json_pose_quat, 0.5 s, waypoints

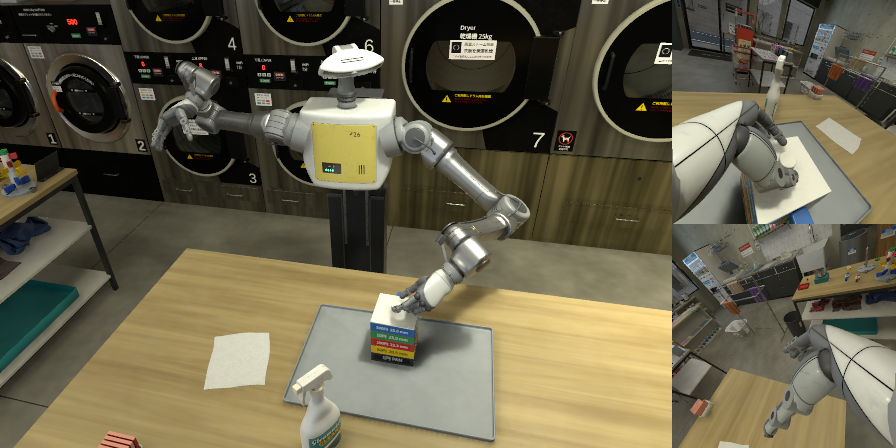R 298 -522 1274, 79 22 -58, 11 -97 -23, 104, tips 9 -10 133, 25 112 135, 7 113 135, -11 113 131. L 602 237 967, -16 -74 -66, -98 20 0, 27, tips 13 -19 134, 17 -78 135, 7 -48 71, -11 -46 63. Base. Camera 1604 310 1876, -82 -19 -55, -20 98 -4
{"right": {"position": [0.298, -0.522, 1.274], "rotation": [0.127, -0.888, 0.002, -0.442], "gripper": 0.104, "thumb": [0.009, -0.010, 0.133], "index": [0.025, 0.112, 0.135], "middle": [0.007, 0.113, 0.135], "ring": [-0.011, 0.113, 0.131]}, "left": {"position": [0.602, 0.237, 0.967], "rotation": [0.323, 0.575, -0.706, 0.259], "gripper": 0.027, "thumb": [0.013, -0.019, 0.134], "index": [0.017, -0.078, 0.135], "middle": [0.007, -0.048, 0.071], "ring": [-0.011, -0.046, 0.063]}, "base": [0.000, 0.000, 0.000]}

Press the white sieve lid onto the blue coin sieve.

{"right": {"position": [0.298, -0.521, 1.274], "rotation": [0.127, -0.888, 0.001, -0.443]}, "left": {"position": [0.577, 0.330, 1.007], "rotation": [0.312, 0.602, -0.683, 0.271], "gripper": 0.030, "thumb": [0.013, -0.018, 0.134], "index": [0.016, -0.082, 0.135], "middle": [0.007, -0.048, 0.079], "ring": [-0.011, -0.043, 0.071]}}
